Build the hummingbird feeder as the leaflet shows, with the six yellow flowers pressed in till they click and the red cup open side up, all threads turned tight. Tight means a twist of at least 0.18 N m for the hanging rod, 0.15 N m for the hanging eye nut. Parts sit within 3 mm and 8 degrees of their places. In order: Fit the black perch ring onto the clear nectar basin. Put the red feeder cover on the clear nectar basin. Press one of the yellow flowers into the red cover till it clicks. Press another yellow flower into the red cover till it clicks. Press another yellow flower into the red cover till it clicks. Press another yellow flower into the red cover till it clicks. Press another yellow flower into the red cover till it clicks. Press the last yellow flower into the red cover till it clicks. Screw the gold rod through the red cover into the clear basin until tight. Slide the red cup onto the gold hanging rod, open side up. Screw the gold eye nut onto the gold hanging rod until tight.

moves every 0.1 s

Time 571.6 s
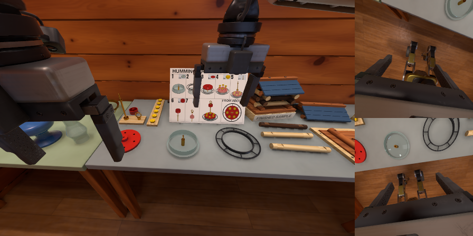C536 R526533316500600500600500503110e590491285 L463534277500600500600500504110e392490264 E498536

hold
R500497500 L500497500
R500490500e500491500 L500490500e500491500
R500482500e500482500 L500482500e500482500
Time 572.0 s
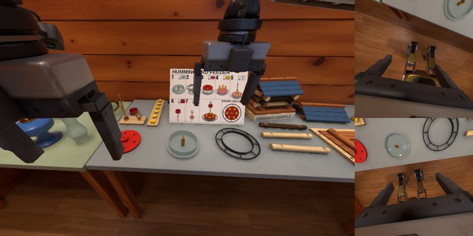C536 R526532316500600500600500503110e590492285 L462533277500600500600500504110e392491264 E498536

R500477500e500477500 L500477500e500477500
R500479500e500478500 L500479500e500478500
R500484500e501481500 L500484500e500481500
R500492500 L500492500e500489500
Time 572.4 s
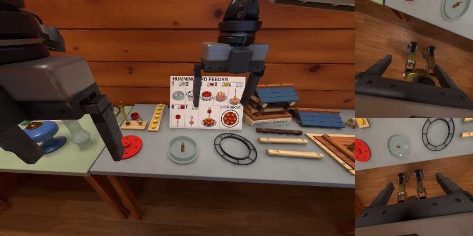C536 R526533316500600500600500503110e590492285 L463534277500600500600500504110e392490264 E498536

Le500498501
hold
hold
hold
hold
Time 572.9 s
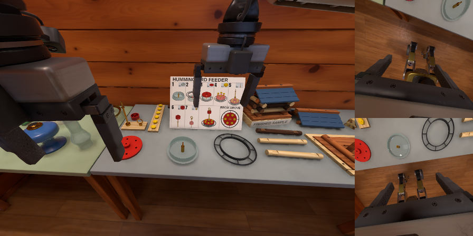C536 R526533316500600500600500503110e590491285 L462534277500600500600500504110e392490265 E498536

R500500500 B507500495
B520500485
B535499474
B547498464
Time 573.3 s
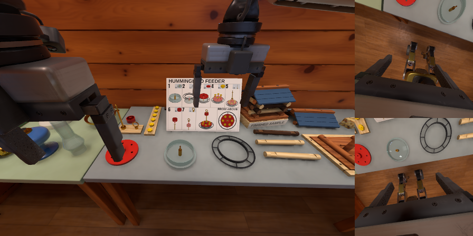C536 R526533316500600500600500503110e591491286 L463534277500600500600500504110e392490265 E498536

B555498458
R501500500 B560498454
B560498455
B555498458
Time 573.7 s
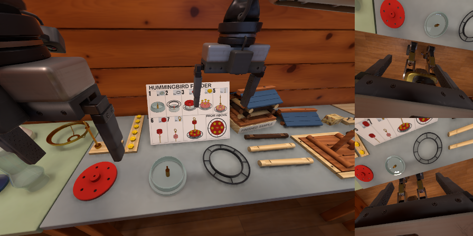C536 R526533315500600500600500503110e591491285 L463534277500600500600500504110e392490264 E498536

B546498464
B534499473
B520499484
R499499499
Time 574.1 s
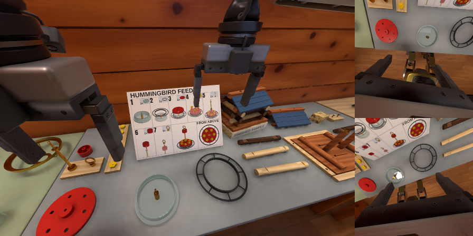C536 R526533315500600500600500503110e591491285 L462534277500600500600500504110e392490265 E498536

hold
hold
hold
R500501501
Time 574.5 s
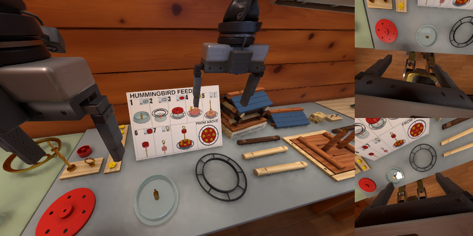C536 R526533316500600500600500503110e590491285 L463534277500600500600500504110e392490265 E498536

hold
hold
E504505
E518524
E536549
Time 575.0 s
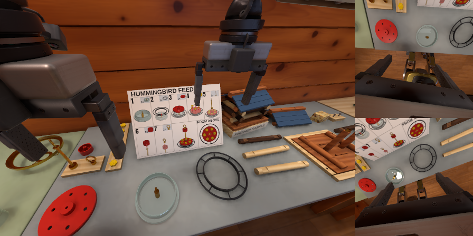C538 R528533315500600500600500501110e591490284 L463533278500600500600500502110e393489267 E499537

E547563
E541556
hold
hold
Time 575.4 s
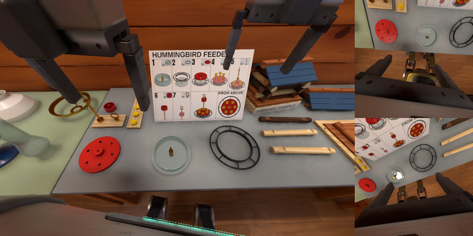C550 R541528313500600500599500485110e599486272 L472529287500600500599500486110e400485287 E508550

hold
hold
hold
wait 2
R505507498500501500460 L508508504500501500460
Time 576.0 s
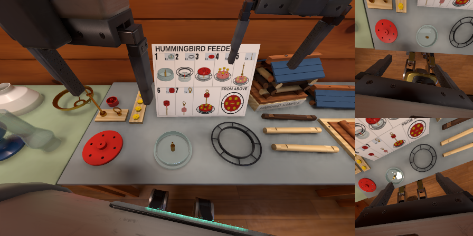C552 R543528313500600500599500483110e600486270 L473528288500600500599500483110e402484290 E510552

R510515495500503500460 L518516509500503500460
R516525493500505500460 L529524514500505500460
R519531492500505500460 L535530517500506500460
R521535490500506500460 L538533518500506500461e537503524
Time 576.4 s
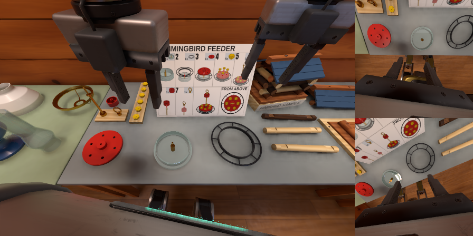C552 R549537310500600500597500477070e607491267 L484538293500600500597500477039e412485298 E510552

R523536489500507500500 L539534519500506500500e539505523
R524537489500507500500 L539534519500506499500e540509522
R523537490500506500500 L539535519501506499500
R523537489500507500500 L539535519501507499500
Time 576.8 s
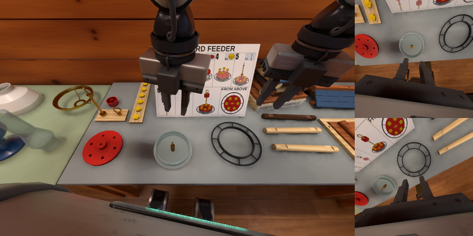C552 R559553305500600500595500468030e615499260 L501553301500600500595500469030e429489308 E510552

R523537489500507500500e516518481 L539534519500507500500
R523537489500507500500e514517481 L539534519500506500500
R523536490500506500500 L539534519500506499500
R523536489500506500500 L539534520501506499500
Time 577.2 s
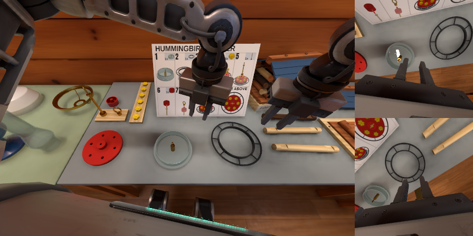C552 R569569301500600500591500458030e622507252 L517567309500600499592500460030e447497314 E510552

R523537489500507500500 L539534520501506499500
R521538490500507500500 L539535519501507500500
R518539492500506500500 L537536518500507500500
R512538494 L529540515500505499500e533526497
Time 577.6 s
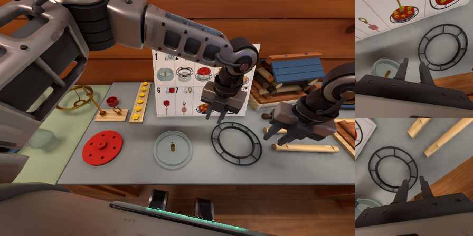C552 R578586296500600500586500450030e626516245 L533583317499600499587500451030e464509315 E510552

R507535497 L520542511e523525497
R502527499 L510535506501501499500
R500518500 L503525502
R500509500 L500513501
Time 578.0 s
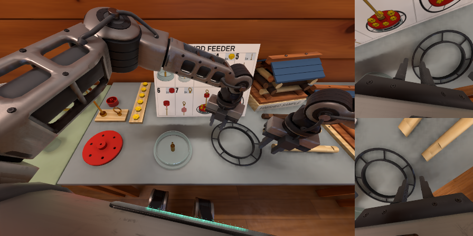C552 R579598295500600500586500449030e626520245 L539598320500600500586500449030e471519314 E510552

L500504500500500500500
L500500500
hold
hold
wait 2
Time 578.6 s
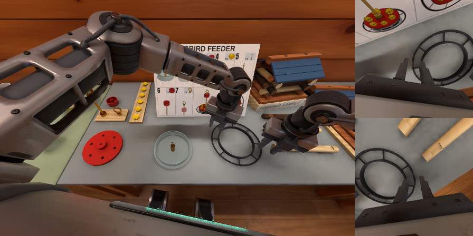C552 R580599296500600500586500449030e626520246 L539599320500600500586500449030e471519314 E510552

R499509500500500500489 L500509500500500500489
R499518500e497500509 L499518500
R499521501e497502510 L499521500
R500517501 L499517500
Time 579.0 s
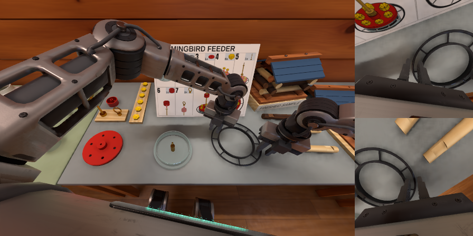C552 R579604296500600500586500449019e625520248 L538605320500600500586500449019e472523314 E510552

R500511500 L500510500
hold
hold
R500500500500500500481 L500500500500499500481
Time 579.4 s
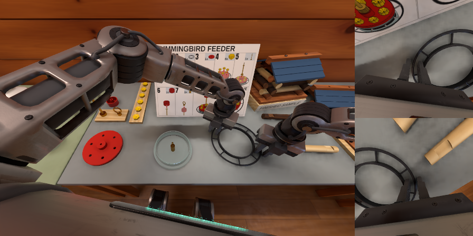C552 R579607296500600500586500449019e625521249 L538607320500600500586500449019e472524314 E510552

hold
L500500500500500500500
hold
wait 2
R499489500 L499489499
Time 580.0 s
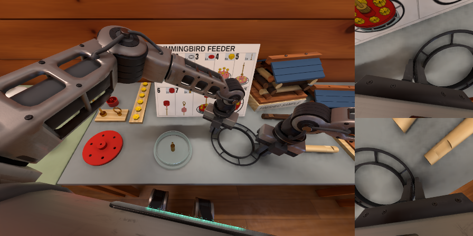C552 R579607296500600500586500449007e625521249 L538607320500600500586500449007e472524314 E510552

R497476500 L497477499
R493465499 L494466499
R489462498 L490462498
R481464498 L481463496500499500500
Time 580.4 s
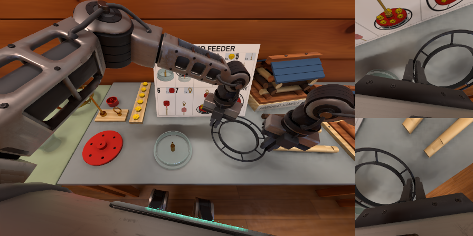C552 R576592295500600500586500449009e626518247 L535592319500600500586500449007e468516315 E510552

R472471497500499500500 L471470495500498500500
R464481497500497500500e488486526 L463481493499498500500
R459491497500497500500e483485534 L458491491499497500500
R457497497500497500500 L455497491499497500500
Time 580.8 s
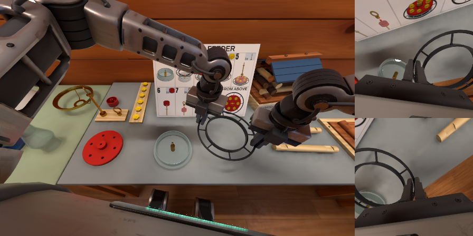C552 R560585294501600500588499452007e621512257 L518585316500600501588500453007e452508316 E510552

R457499496500497500500 L455499490499497500500e460488498
R457500496500497501500 L455500490499497500500e460490496
R457500497500497501500 L455501491500497500500
R457500497500497501500 L455501491500497500500
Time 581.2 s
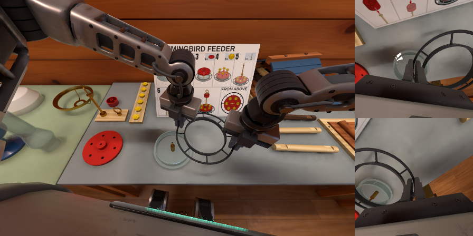C552 R544585292501600500590499456007e610509273 L501585313500600501590500456007e434504315 E510552

R457500497500497501500 L455501491499497500500
R457500496500497501500 L456501490499497501500
R458501496500497500500e462496528 L457502490499497501500
R462507497501497500500 L461508491500497500500
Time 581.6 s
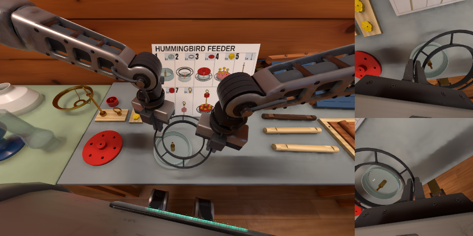C552 R524586290501600499592499461007e594508286 L480585309500600501592501461007e416504309 E510552

R468514498501498501500 L467515493e469506486
R480519499 L480520496499499500500
R491518501 L492519498
R498512501 L498513499
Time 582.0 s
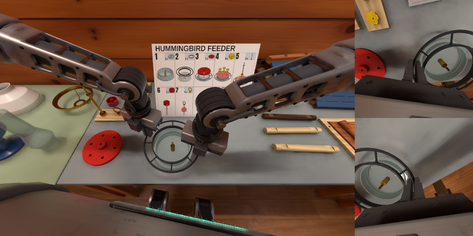C552 R517593290500600500593500462007e584512293 L473592308499600500593501462007e407507306 E510552

hold
hold
L501501499
R500499501500500500500
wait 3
R501501501 L502502500
R501503501 L502505500
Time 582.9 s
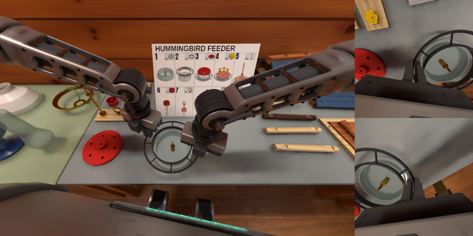C552 R517594290500600500593499462007e584513293 L473593308499600500593501462007e407508306 E510552

R502505502 L502507500
R502505502 L502507500
R502505502 L502507500
R501505501 L502507500
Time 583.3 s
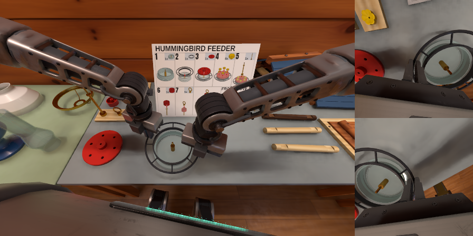C552 R517596290500600500593499462007e584514293 L473595308500600500593500462007e408509307 E510552

R500505501 L501507499
R500505501 L501507499
R500505501 L501507499
R500506501 L501507500
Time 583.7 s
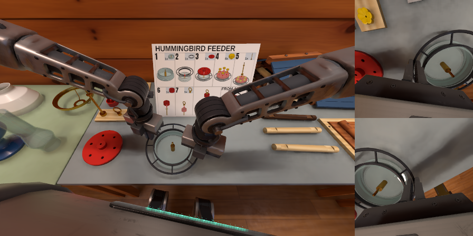C552 R517598290500600499593499462007e584516294 L473598308500600500593501462007e409510308 E510552

R501506501 L501507500
R501505501 L501507499
R501505501 L501507499
R500505501 L501507499
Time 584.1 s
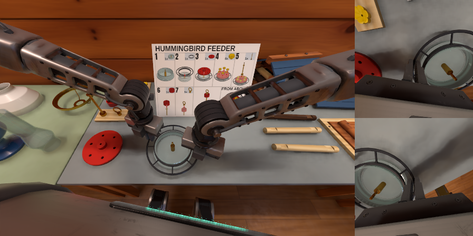C552 R517601290500600499593499462007e583517294 L473600308500600500593500462007e409512308 E510552

R500506501 L501507500
R500506501 L501507500
R500504501 L501505499
L501503499
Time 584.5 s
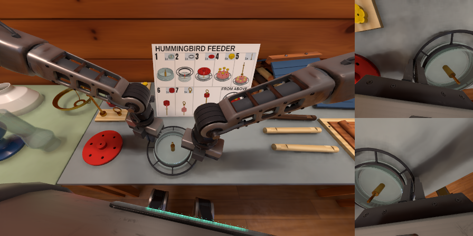C552 R517603290500600499593499462007e583519294 L473602308500600500593501462007e410513309 E510552

hold
hold
hold
R500503501501500500512 L501501499500500500512
hold
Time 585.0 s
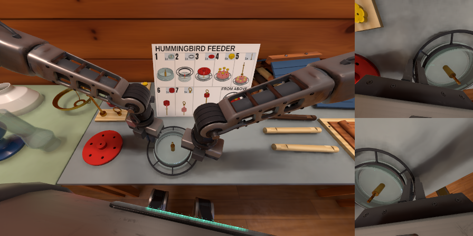C552 R517603290501600500593499463019e583519294 L473603308500600500593501463019e410513309 E510552

hold
hold
hold
hold
R501489499 L500490500
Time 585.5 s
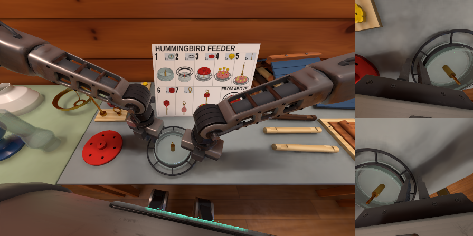C552 R517603290500600500593500462019e583519294 L473603308500600500593501462019e410513309 E510552

R501478500499500501500 L499478500
R503469501 L492468499500499499500
R508465502500499500500 L483467498499498499500e476484480
R520464505500497500500 L466477496499497500500
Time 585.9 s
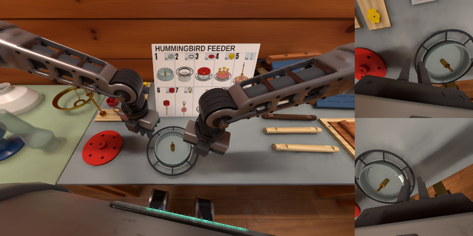C552 R519591290500600500593500463019e587512291 L470591307501600500593499464019e403508304 E510552

R533466508500495500500 L452489494500495501533e448512458
R539468510500494500500 L446495493500494500500e445528447
R541469510500493499500 L444496493500495500500e449530438
R542470511500493499500 L443496493500495501500
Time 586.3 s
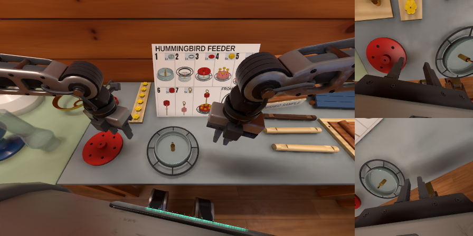C552 R534577294499600500596501471019e603505279 L448587304501600500596499471052e381516282 E510552

R542471511500493500500 L445498493500495501500
R540472510500494500500e525494466 L451507494500495501500
R536474509500495499500 L460517495500496501500
R528480507500496499500 L475522497
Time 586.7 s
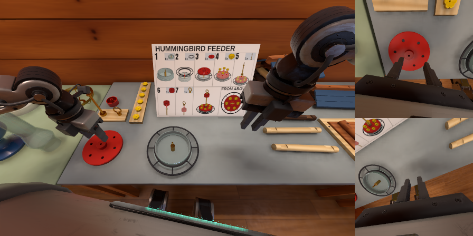C552 R551565299499600500598501480019e615503264 L428590302501600500597499477052e372528257 E510552

R520486506500497499500 L490522499500499501500
R510493503499498499500 L498514500
R503498501
hold
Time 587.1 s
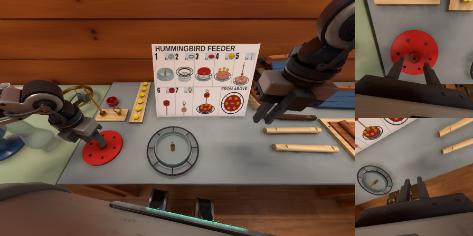C552 R557561300500600499598500483019e617503261 L425596301500600500598500478052e371528255 E510552

hold
hold
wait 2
L500509502
L501518503
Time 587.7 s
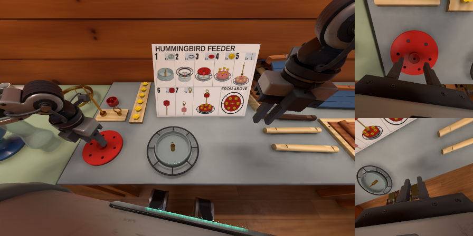C552 R556561300500600499598500483019e617503261 L425597302500600500598500478052e371528256 E510552

L501522503
L501519501
L500511499
hold
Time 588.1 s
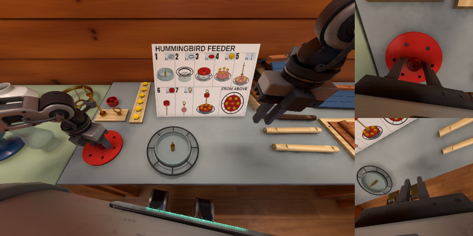C552 R556561300500600499598500483019e617503261 L426605302500600500598500478052e372527260 E510552

L500500500
hold
L500500500500500500460
L500500500500500500460
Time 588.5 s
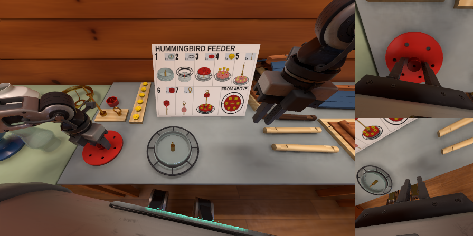C552 R556561300500600499598500483019e617503261 L426605302500600500598500478048e372527259 E510552

L500500500500500500460
L500500500500500500490
L500500500500500500490
L500500500500500500490
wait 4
L501490500
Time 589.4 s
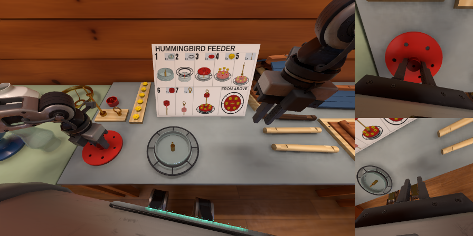C552 R556561300500600499598500483019e617503261 L426604302500600500598500478033e372527259 E510552

L503480500
L514474500500499501500
L528473499500498501500
L540477498500497500500
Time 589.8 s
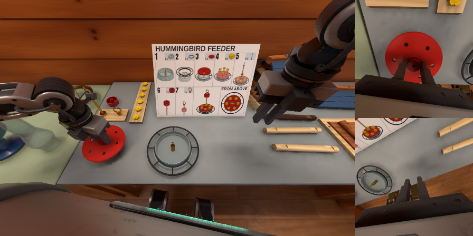C552 R556561300500600499598500483019e617503261 L434593302499600500598501480033e373525263 E510552

L547483497500496499500
L551487497499496499500
L552488498499496500500
L552487498500496500500
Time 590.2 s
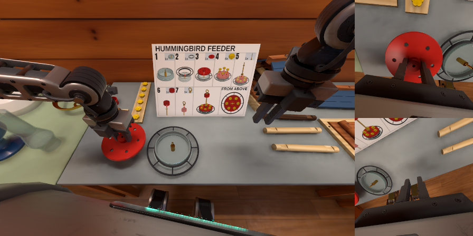C552 R556561300500600499598500483019e617503261 L456588301499600500599501486033e384517287 E510552

L551487497500496499500
L551487497500496499500
L551487498500496499500
L552487498500497500500
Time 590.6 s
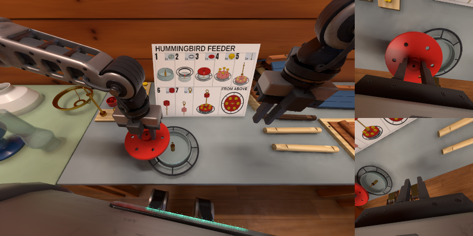C552 R556561300500600499598500483019e617503261 L475583300499600500600501491033e405511305 E510552

L550489498500497500500e553487525
L544497498500497499500e547493518
L535507498500497499500e537501513
L519516499
